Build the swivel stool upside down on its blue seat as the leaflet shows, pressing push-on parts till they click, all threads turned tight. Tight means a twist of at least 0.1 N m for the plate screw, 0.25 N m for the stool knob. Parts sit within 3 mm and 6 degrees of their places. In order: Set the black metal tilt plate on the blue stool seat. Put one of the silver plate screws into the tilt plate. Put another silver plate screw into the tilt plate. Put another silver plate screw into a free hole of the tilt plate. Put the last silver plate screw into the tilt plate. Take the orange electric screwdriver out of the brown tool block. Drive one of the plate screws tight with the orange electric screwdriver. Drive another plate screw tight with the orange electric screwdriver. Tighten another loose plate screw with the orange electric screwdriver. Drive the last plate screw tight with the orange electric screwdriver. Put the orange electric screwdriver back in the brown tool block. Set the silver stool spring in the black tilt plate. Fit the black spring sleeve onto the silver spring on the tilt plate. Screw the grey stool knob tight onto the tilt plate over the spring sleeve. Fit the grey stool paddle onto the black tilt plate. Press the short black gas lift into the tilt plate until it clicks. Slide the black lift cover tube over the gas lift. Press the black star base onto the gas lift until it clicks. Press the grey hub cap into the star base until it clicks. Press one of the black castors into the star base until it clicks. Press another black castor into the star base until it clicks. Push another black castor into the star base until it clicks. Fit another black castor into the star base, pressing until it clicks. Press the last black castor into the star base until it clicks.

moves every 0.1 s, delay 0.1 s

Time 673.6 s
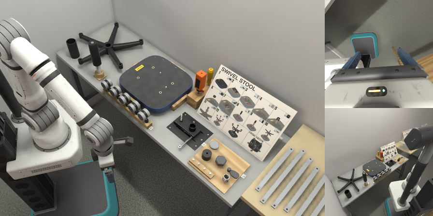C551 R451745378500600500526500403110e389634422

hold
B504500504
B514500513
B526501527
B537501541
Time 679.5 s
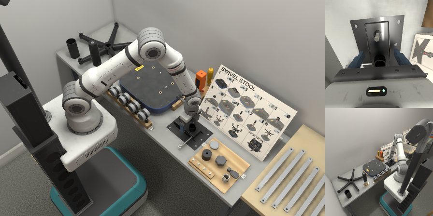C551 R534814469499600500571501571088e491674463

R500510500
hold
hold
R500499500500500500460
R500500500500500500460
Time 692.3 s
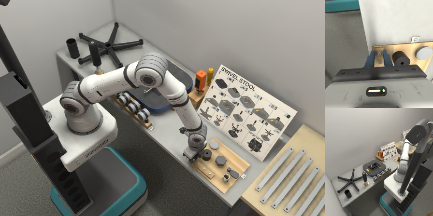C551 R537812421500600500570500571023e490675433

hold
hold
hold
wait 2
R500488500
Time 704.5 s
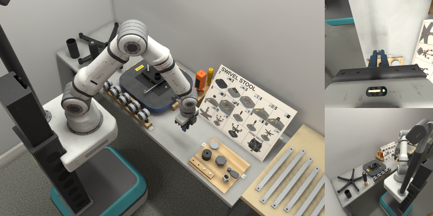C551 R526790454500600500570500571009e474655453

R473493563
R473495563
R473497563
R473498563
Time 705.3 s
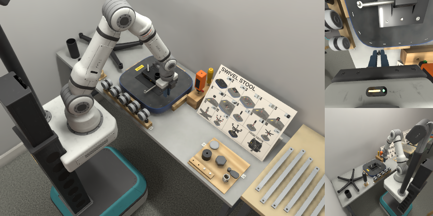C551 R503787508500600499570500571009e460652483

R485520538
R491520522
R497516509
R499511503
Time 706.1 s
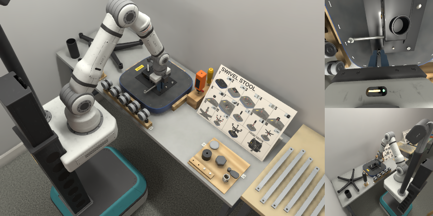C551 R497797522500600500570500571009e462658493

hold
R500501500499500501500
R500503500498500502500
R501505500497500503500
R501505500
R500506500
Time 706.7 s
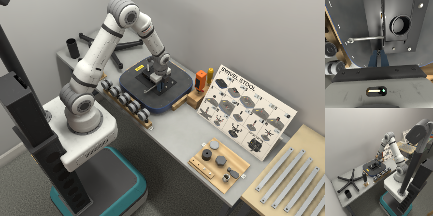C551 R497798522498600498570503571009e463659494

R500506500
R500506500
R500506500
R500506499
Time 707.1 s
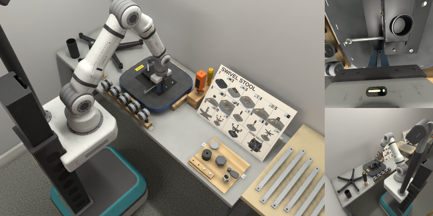C551 R497800522497600497570504571010e464661495

R500506500
R500506500
R500505500
R500500500
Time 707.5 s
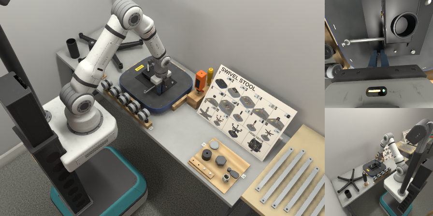C551 R497803522497600497570504571010e466663496

hold
hold
hold
hold
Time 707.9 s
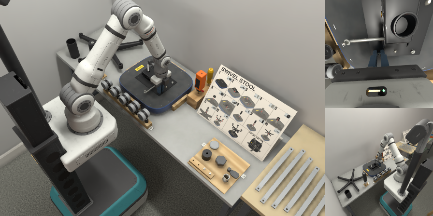C551 R497803522497600497570504571009e466662496

hold
R500500500500500500512
hold
hold
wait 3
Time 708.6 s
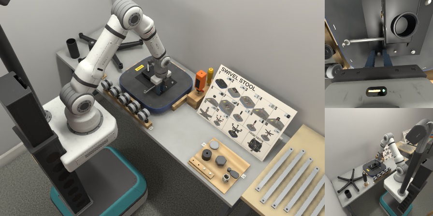C551 R497803522497600497570504571021e466662496

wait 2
R500492500
R501483499
R506473490
R512470478500500500503
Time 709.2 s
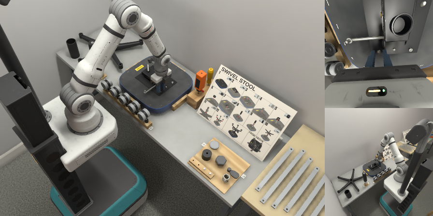C551 R498798521497600497570504571021e464660495

R520473460
R526480446501500500500
R529489436
R530494434500500499500
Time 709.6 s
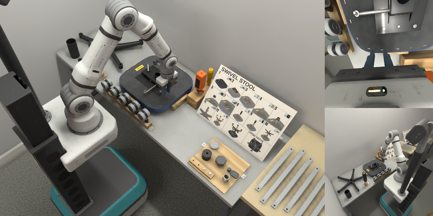C551 R506789504497600498570503571024e463653482

R530498434
R530500435500500499500
R530502434
R530503434500500499500
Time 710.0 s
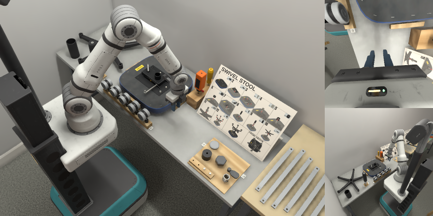C551 R518788477498600499570502571024e468653467

R531505434
R531506434500500499500
R531507434
R530508434
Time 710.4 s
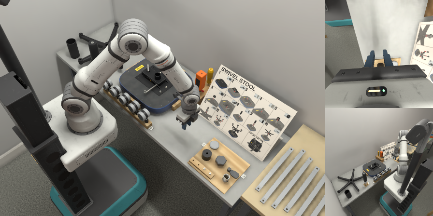C551 R530789451499600500570501571024e475656453

R530510434500500499500
R530513435
R529517438
R526522444
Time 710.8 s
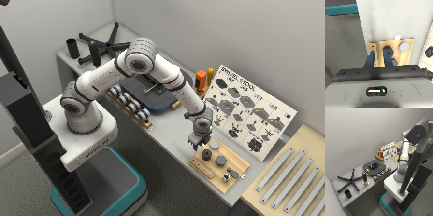C551 R542793424499600501570500571024e482664438

R519525460
R512524476
R506519490
R502513496
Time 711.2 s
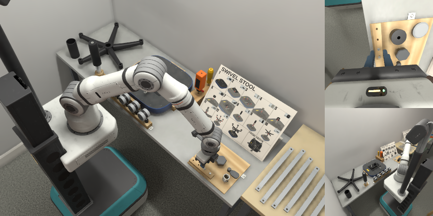C551 R549803410499600500570500571024e489675428

R500507499500500499500
hold
hold
hold
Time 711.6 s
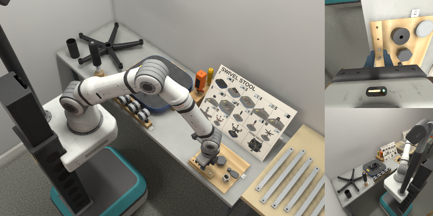C551 R549805409500600500570500571024e491677427

hold
R500507500
R500515500
R499519500
R499515500
R499508500
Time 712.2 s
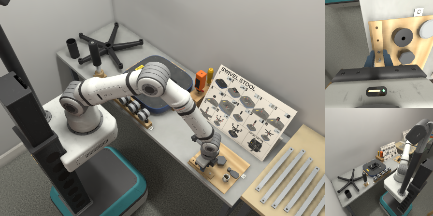C551 R549810409500600500570500571024e492680426

R500503500
hold
R500500500500500500475
hold
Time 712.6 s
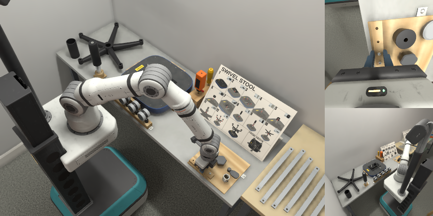C551 R549812409500600500570500571024e493682426

hold
hold
hold
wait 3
R500488500
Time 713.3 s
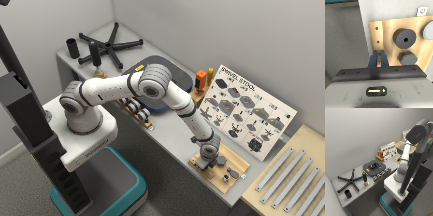C551 R549812409500600500570500571009e493682426

R499476502
R495466511
R487465522
R478468538
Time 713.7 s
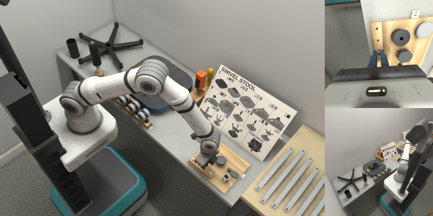C551 R548803412500600500570500571009e488673430

R471475551
R467483558
R466487560
R465490561
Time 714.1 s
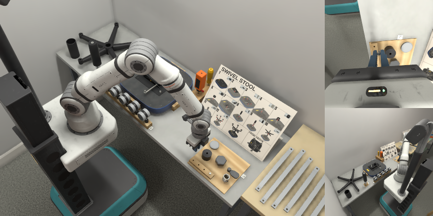C551 R538794429501600500570500571009e481663439

R464492561
R465493561
R465493561
R465493562
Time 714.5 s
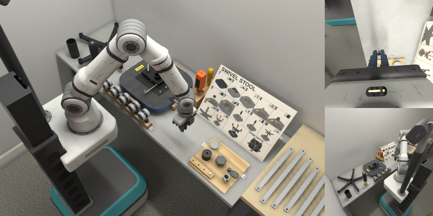C551 R524790454500600500570500571009e473654453

R465493562
R466493561
R465494561
R465494561
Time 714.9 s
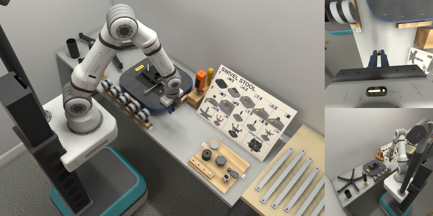C551 R509788478500600500570500571009e464649466

R464495561
R464496561
R463498561
R463499561500500500500
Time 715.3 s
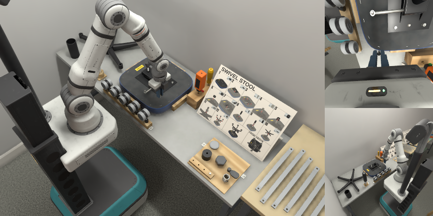C551 R493785506500600500570500571009e453647481

R462500560
R462502560
R462506560
R463512557
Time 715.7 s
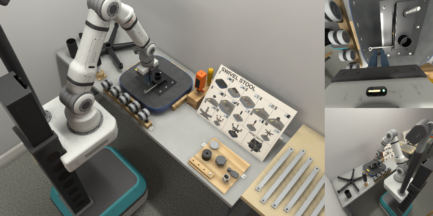C551 R478786530501600499570500571009e445649494

R466517551
R476520537
R486521522
R494518510
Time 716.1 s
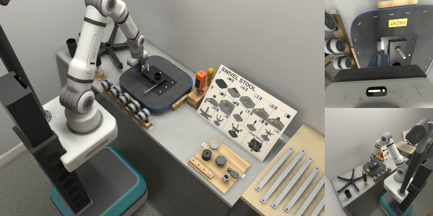C551 R466792548500600499570500571009e441656507

R498513504
hold
R500502501
hold
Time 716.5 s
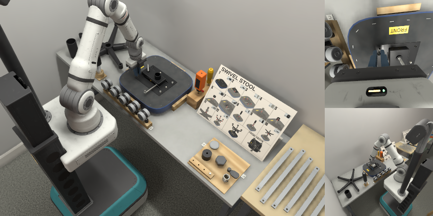C551 R465797549500600500570500571009e442658509

R500500500
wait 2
R500501500
R500503501
R500505501
